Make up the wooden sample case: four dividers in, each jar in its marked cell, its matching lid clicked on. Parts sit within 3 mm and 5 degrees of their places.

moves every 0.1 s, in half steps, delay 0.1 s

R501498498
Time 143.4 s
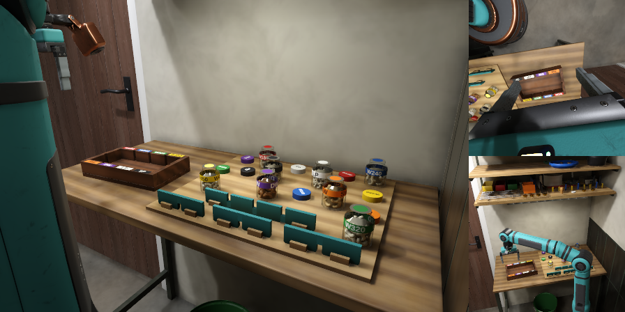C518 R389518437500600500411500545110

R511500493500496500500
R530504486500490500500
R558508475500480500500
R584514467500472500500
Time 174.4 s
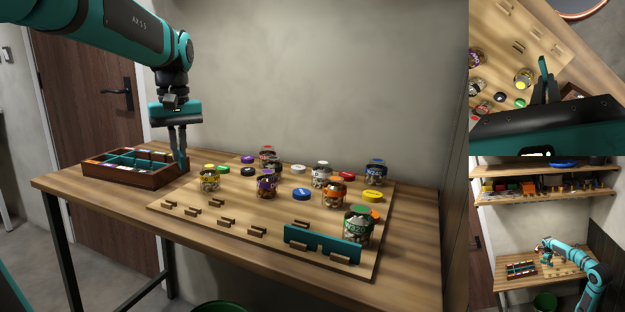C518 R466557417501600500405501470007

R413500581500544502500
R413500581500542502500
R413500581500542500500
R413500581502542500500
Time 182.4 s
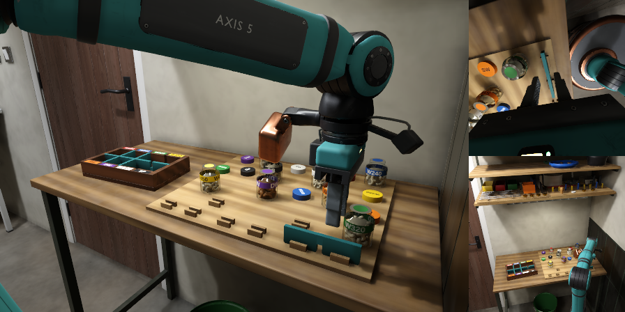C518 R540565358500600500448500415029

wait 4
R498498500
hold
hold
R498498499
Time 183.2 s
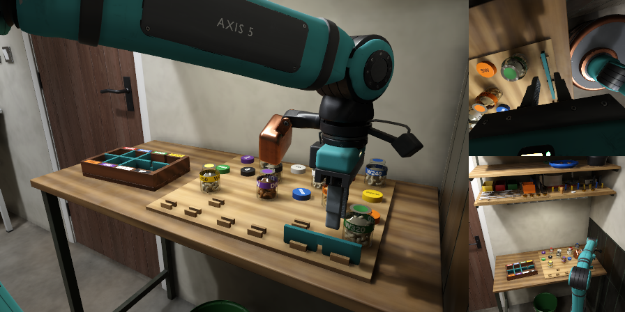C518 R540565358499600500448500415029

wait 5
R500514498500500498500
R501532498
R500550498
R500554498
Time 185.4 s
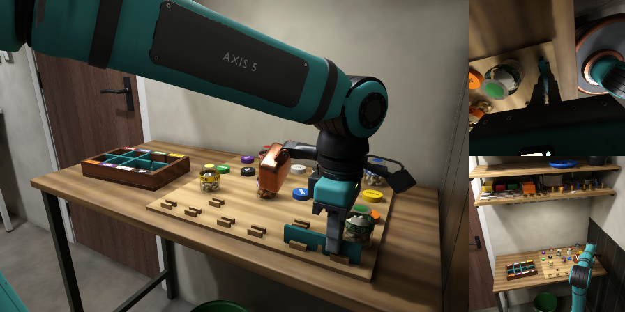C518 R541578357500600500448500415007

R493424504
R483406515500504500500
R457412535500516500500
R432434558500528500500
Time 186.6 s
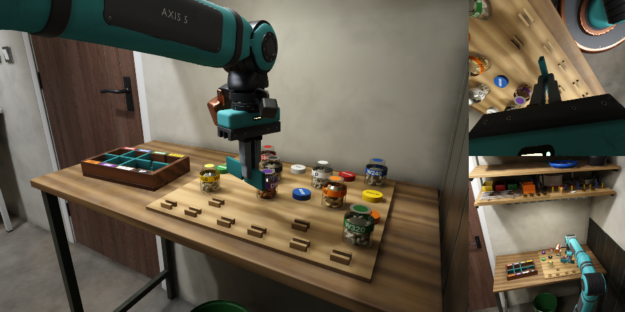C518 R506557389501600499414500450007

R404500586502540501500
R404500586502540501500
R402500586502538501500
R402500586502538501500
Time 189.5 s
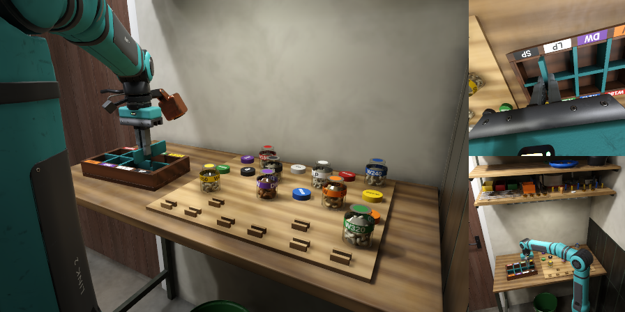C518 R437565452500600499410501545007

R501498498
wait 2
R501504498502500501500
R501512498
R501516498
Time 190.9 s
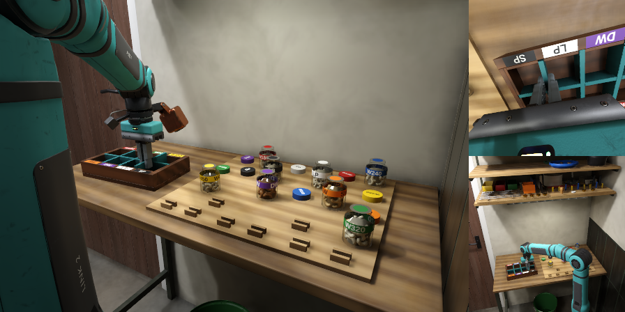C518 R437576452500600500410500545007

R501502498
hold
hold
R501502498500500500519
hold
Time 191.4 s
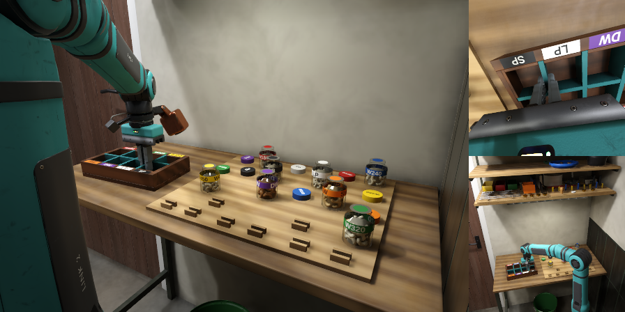C518 R437577452500600500410500545007

hold
hold
R500486498
R500468498
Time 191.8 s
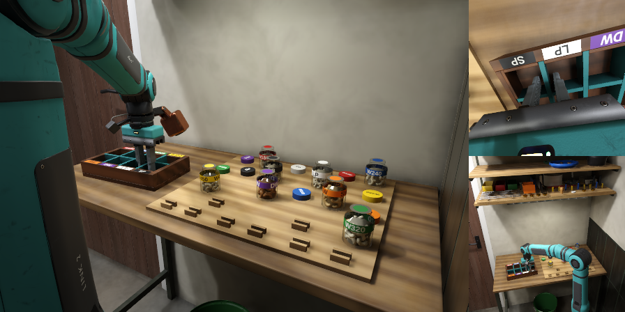C518 R437578452500600500410500545026

R501442498
R501418498
R505412495500494500500
R512424491500484500500
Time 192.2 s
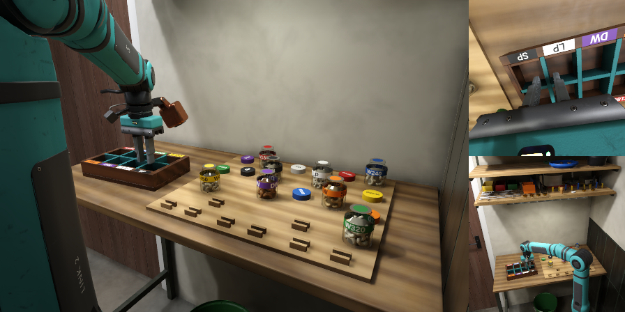C518 R437569452500600500410500545026

R521446486500474500526
R531462482500466500500
R538474478500460500500
R543482475500458500500
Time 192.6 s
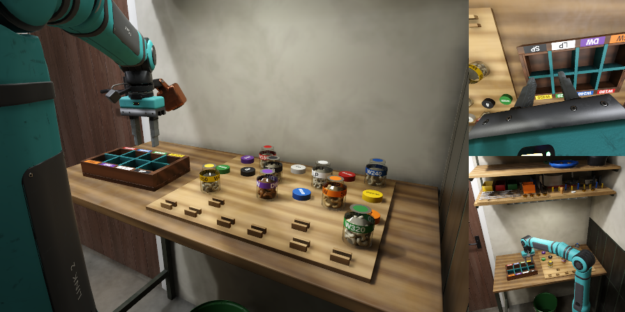C518 R440557450500600500405500531052

R543488475500458500500
R543492475500460500500
R543494475500460500500
R545496474500458500500
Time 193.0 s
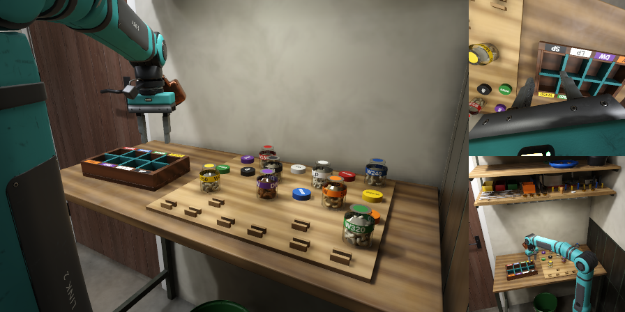C518 R448555446499600500400499504052

R545498474500458500500
R543498475500458500500
R543498473500460500500
R543498475500460500500
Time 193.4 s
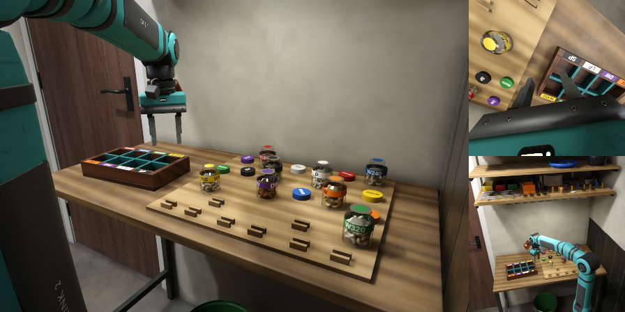C518 R456555442499600500403499477052

R545498474500458500500
R545498474500458498500
R543498475500458498500
R541496475500460500500
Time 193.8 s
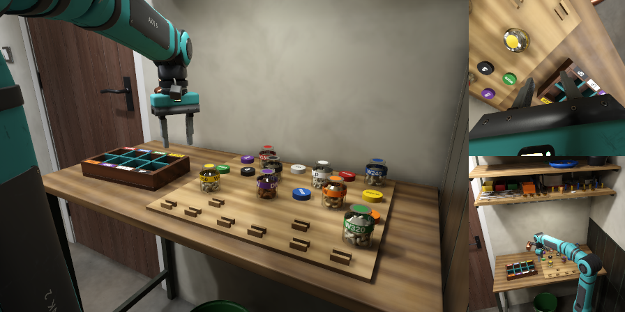C518 R465555437499600500412499452052

R541498475500460500500
R543498475500460500500
R543500475500460500500
R543502475500460500500
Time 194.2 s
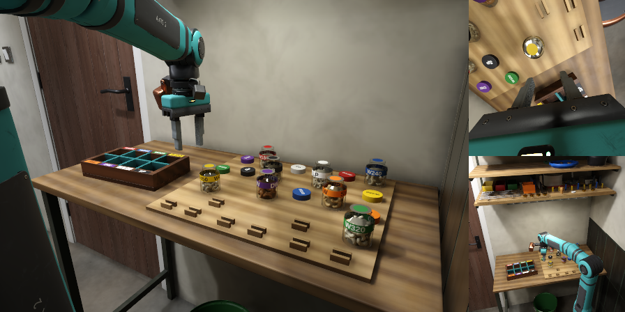C518 R473555433499600500428499430052

R543506475500458500500
R543508475500458498500
R536512479500462498500
R525516484500470500500
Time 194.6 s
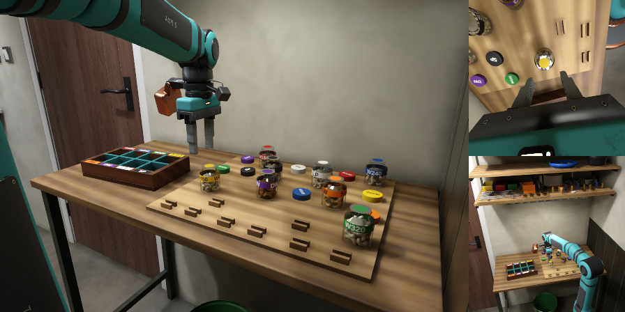C518 R481556428499600499450499414052

R514514490500480500500
R505508497
hold
hold
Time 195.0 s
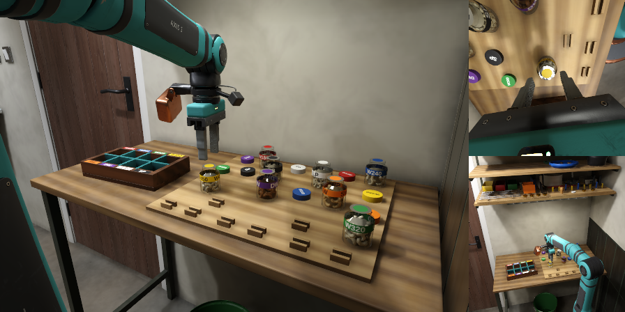C518 R484559427499600499463499407052

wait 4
R498498499
hold
hold
hold
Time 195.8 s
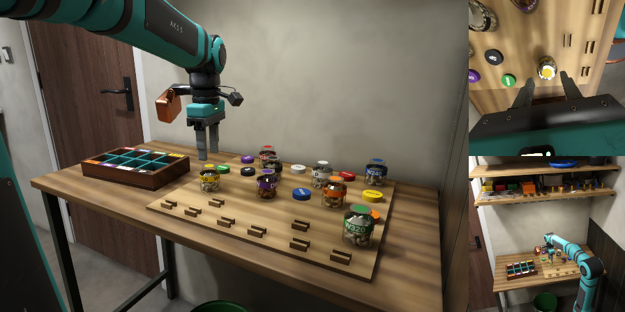C518 R484559427500600499463499407052

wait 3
R499510496502498500500
R499522496
R499534496
R500538498
R500532498
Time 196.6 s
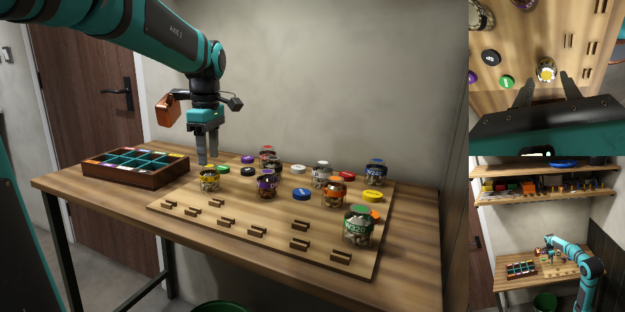C518 R484563426500600500464500407052

R500522498
hold
hold
hold
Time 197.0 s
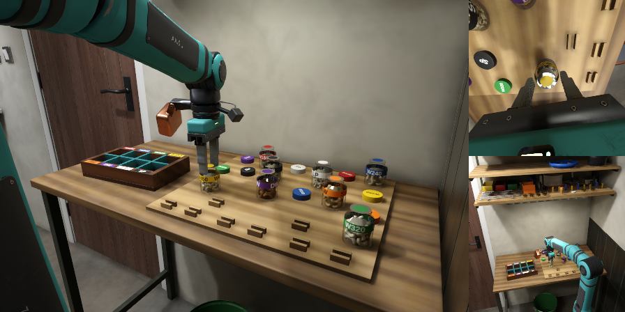C518 R484568426500600500464500407052

R500498498500500500460
R500498498500500500460
R500498498500500500460
R500498498502500500490
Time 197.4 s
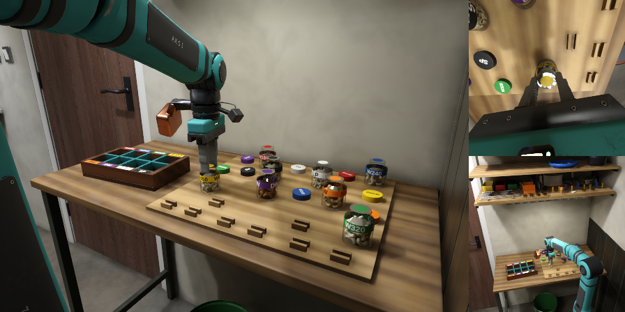C518 R484568426500600500464500407035

R500498498502500500490
R500498498500500500490
hold
hold
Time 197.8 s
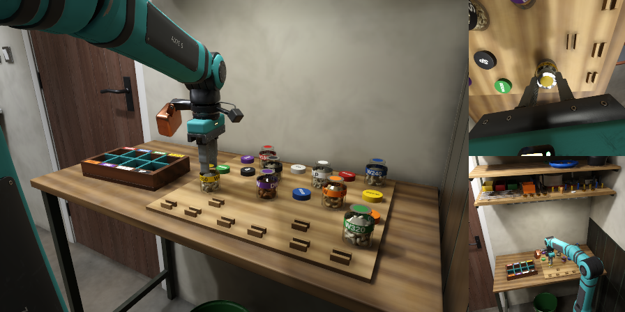C518 R484568426500600500464500407034

hold
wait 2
R500482498
R500462498
R498432500
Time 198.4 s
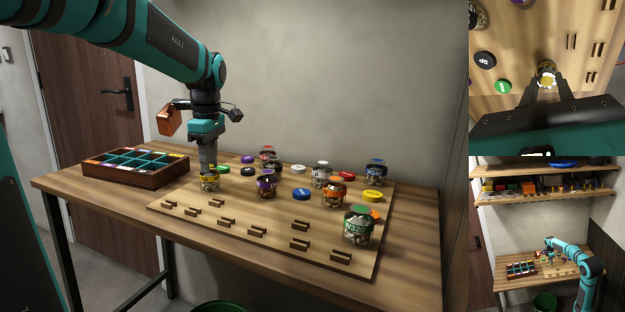C518 R484567426500600500464500407034

R493410506
R475406525
R455418544
R435444564
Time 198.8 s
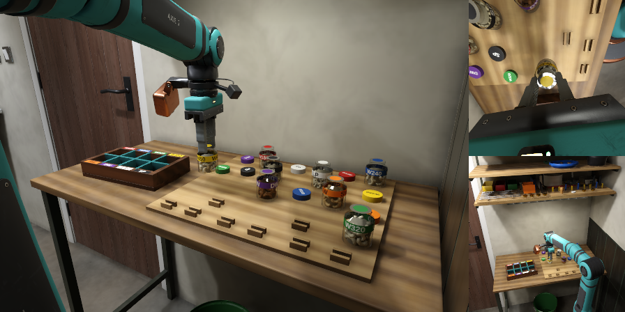C518 R482553428500600500464500407034

R425468572
R418486578
R419494580
R419498580
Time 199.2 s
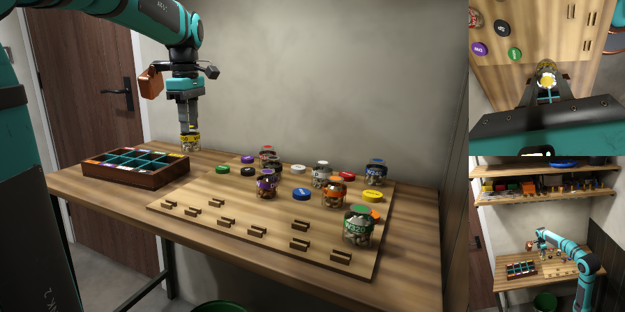C518 R470546441500600500464500407034

R422502577
R432508566
R445514553
R465516533
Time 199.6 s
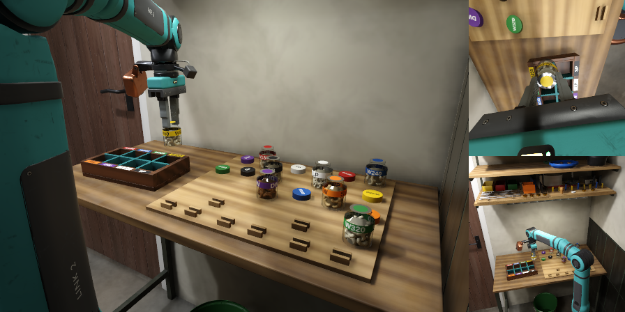C518 R455546456500600500464500407034

R481516515
R493510504
hold
hold
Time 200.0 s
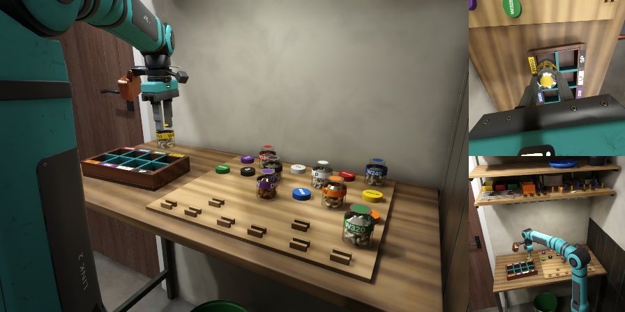C518 R450549460500600500464500407034

R501498498
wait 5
R503496497
hold
hold
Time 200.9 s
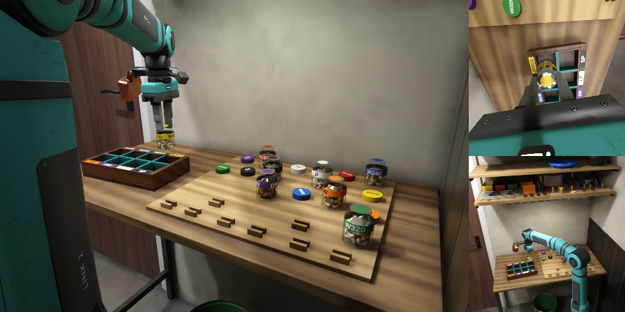C518 R451550460500600500464500407034

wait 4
R500512498
R500528498
R500550498
R500562498
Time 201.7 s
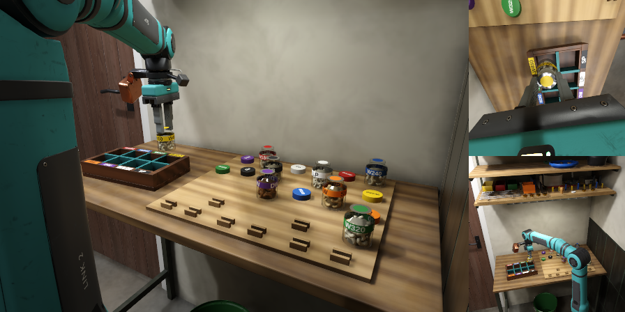C518 R451552460500600500464500407034

R500566498
R500558498
R501542498
R501526496502500500518
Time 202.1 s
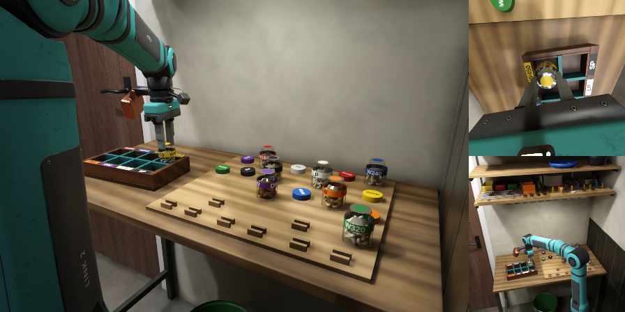C518 R450564461500600500464500407034

hold
hold
hold
hold
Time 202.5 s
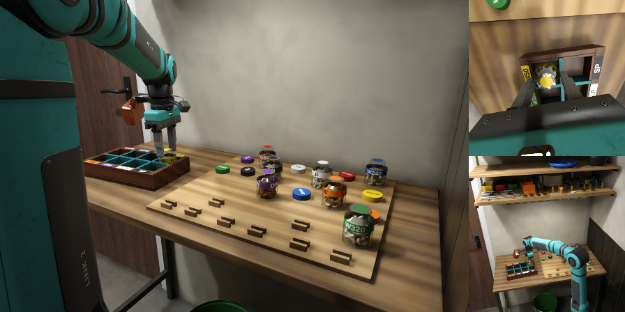C518 R450568460500600501464501407052

hold
R501478498
R506458499
R525440500
R552436501
R585450501
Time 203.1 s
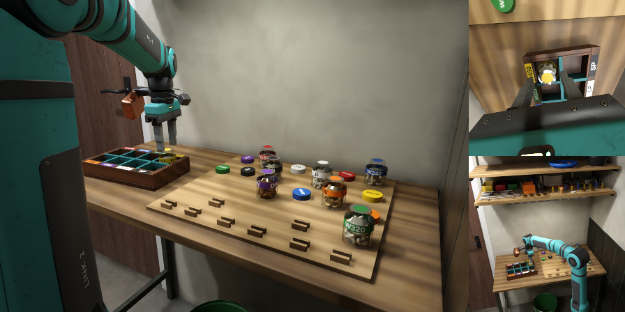C518 R452562461500600501464501407052

R610470503
R623488504
R627494505
R627498503
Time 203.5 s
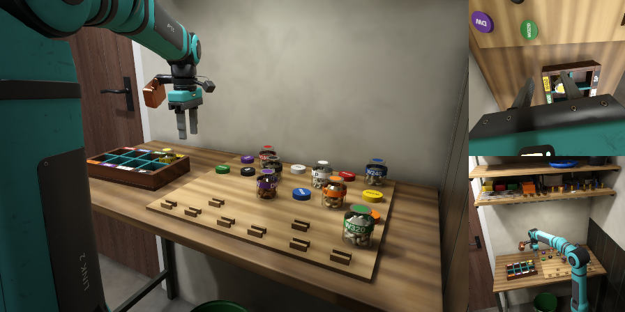C518 R470555462500600501464500407052

R627498505
R627500503
R627498505
R625500504
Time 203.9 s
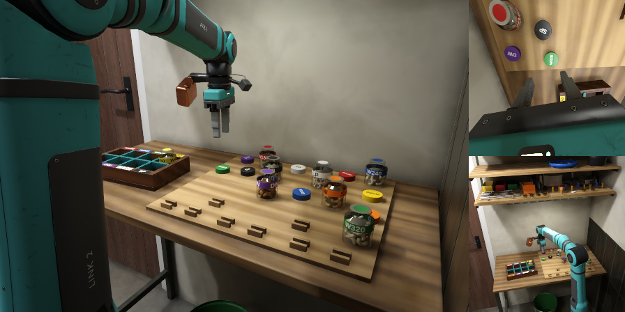C518 R493555463499600501464500407052

R623502504
R610508503
R592514504
R560518501
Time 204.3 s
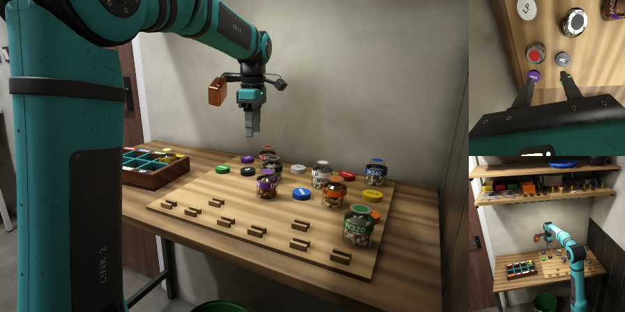C518 R516556464499600501464500407052

R533520500
R510512500
hold
R500500498
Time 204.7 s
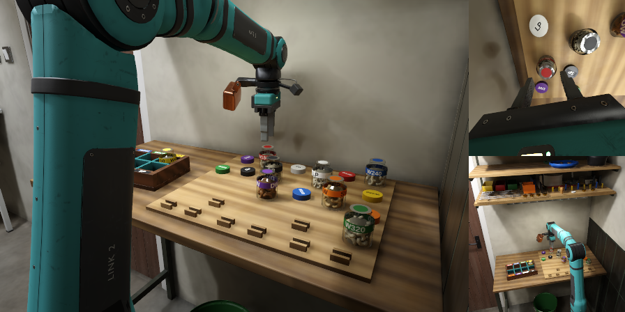C518 R524559465500600501464500407052

hold
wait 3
R498498500
hold
R498498500
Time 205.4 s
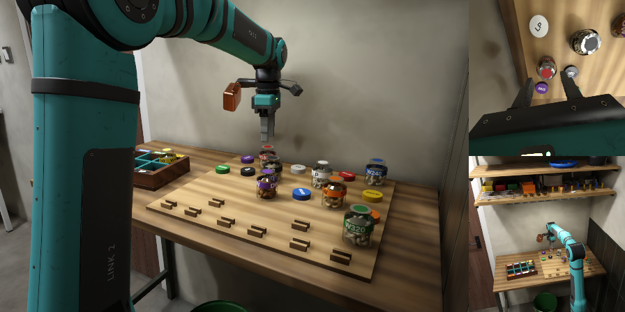C518 R524559465500600501464501407052

hold
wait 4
R500508498498502500500
R500522498
R500534498
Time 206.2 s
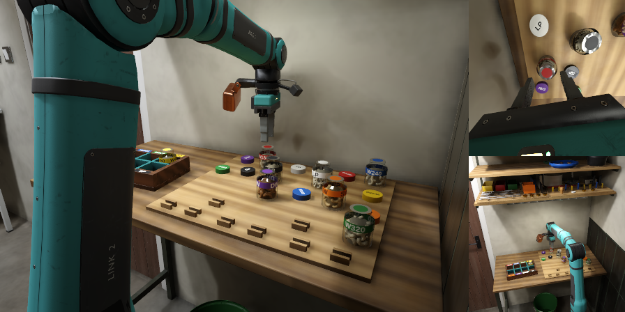C518 R524560465500600500464500407052

R500538498
R499530496
R500520498
R500508498
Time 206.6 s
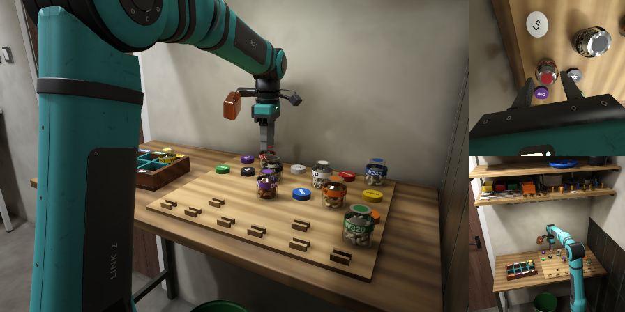C518 R524567465500600500463499407052

hold
R500498498
R500498498500500500460
R500498498500500500460
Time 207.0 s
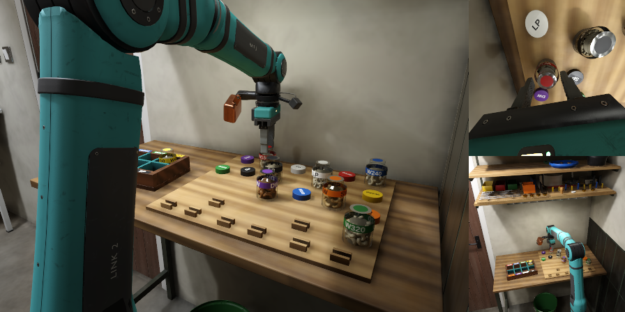C518 R524568465500600500463500407052

R500498498500500500460
R500498498500500500464
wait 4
R500478498
R498454499
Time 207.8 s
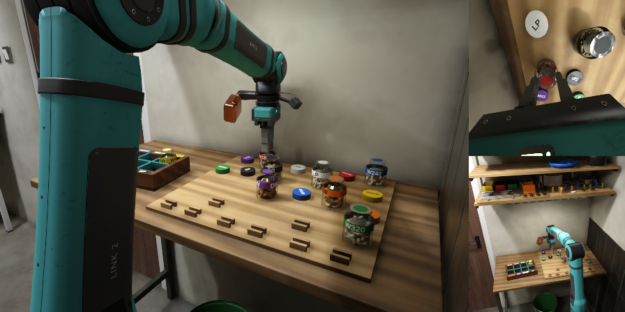C518 R524568465500600499463499407035

R492418500
R480400501
R448402507
R414424511
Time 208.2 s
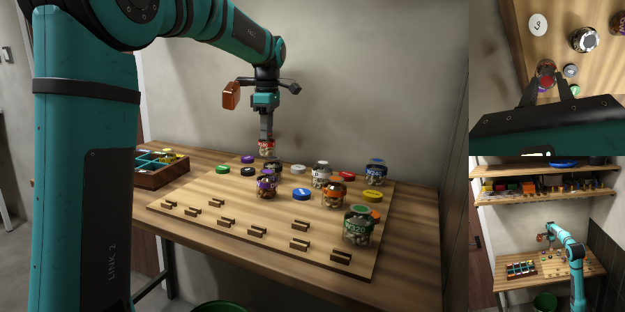C518 R523556465500600500463499407035

R388454515
R376476516
R372492517
R372496517
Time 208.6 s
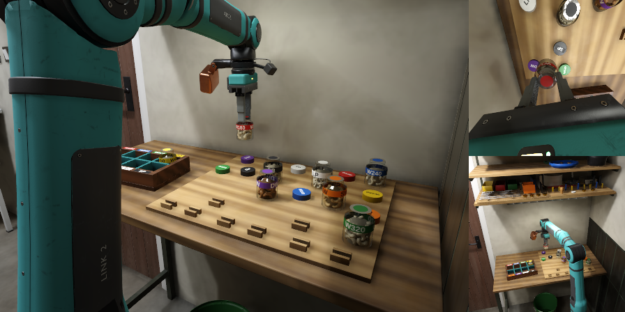C518 R504546468500600499463500407035

R372498517
R372498517
R372498517
R372498517
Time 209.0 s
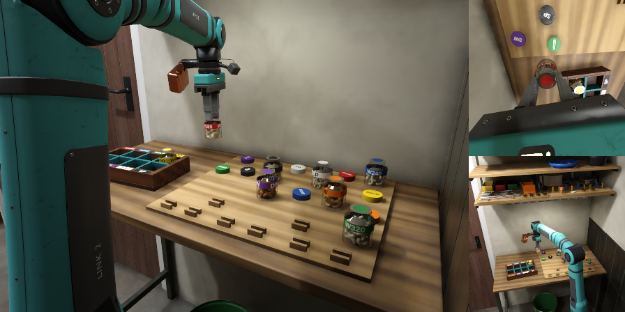C518 R481545471501600499463499407035

R372498517
R372500517
R372500517
R372498517
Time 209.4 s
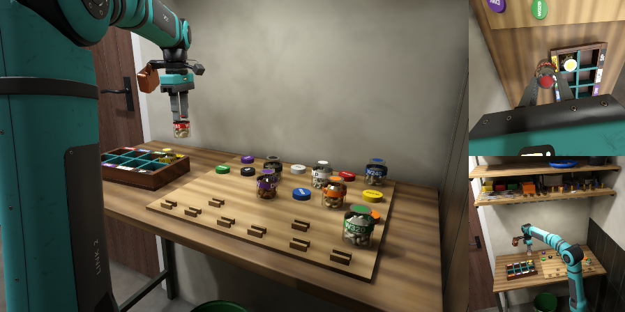C518 R457545475501600499463500407035

R372498515
R372498515
R372500517
R375500519
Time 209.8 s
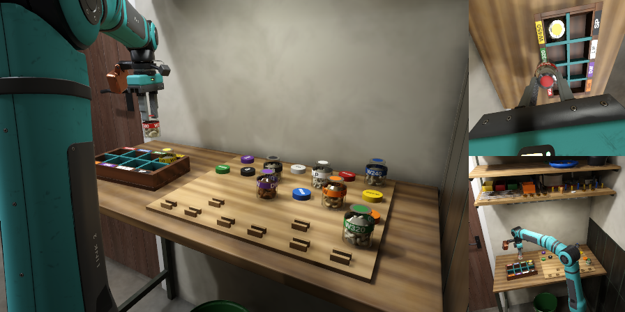C518 R433545478501600499463500407035

R388506515
R406512511
R438518507
R466518502
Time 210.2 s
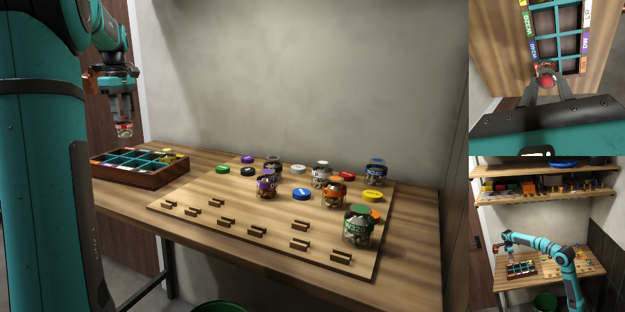C518 R412547481500600499463500407035

R487512499
hold
hold
hold
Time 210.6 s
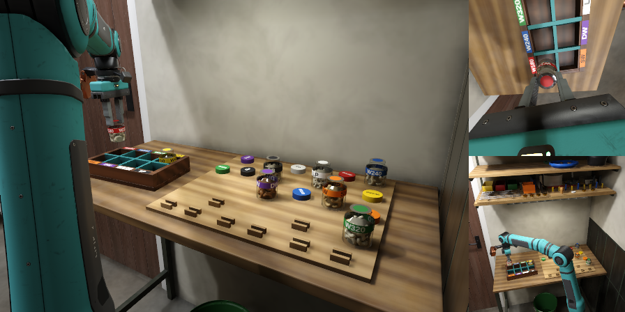C518 R407550482500600499463499407035

hold
hold
hold
R503496497
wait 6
R500510498
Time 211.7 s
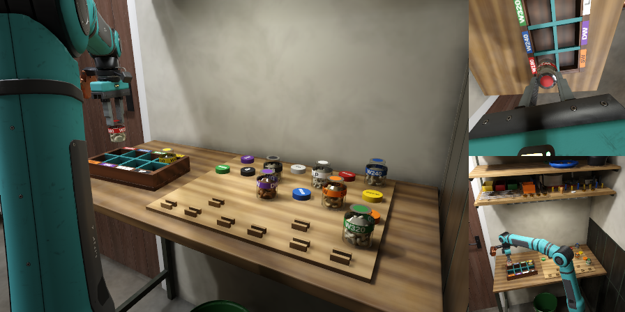C518 R408549482500600499463499407035

R500526498502498500500
R500550498
R501564498
R501566498
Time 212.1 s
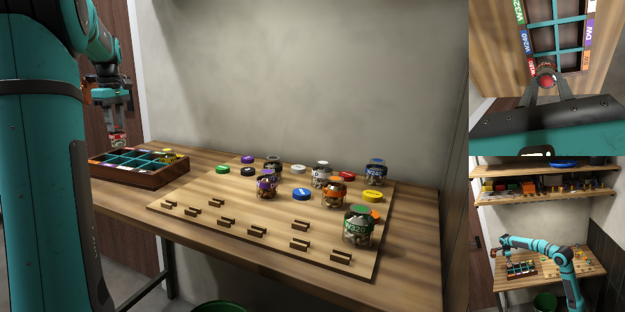C518 R407556482500600500464500407035

R501558498
R501540496
R501526496500500500517
hold
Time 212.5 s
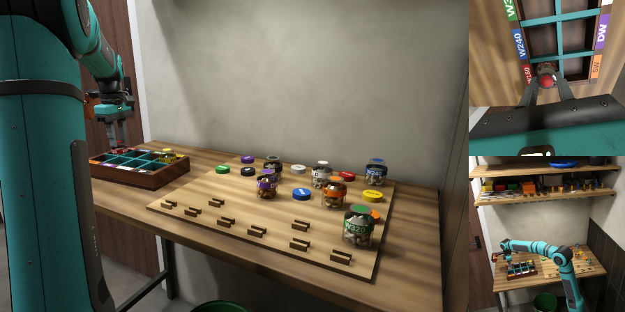C518 R407567482500600500464500407035

hold
hold
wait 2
R501478498
R505456497
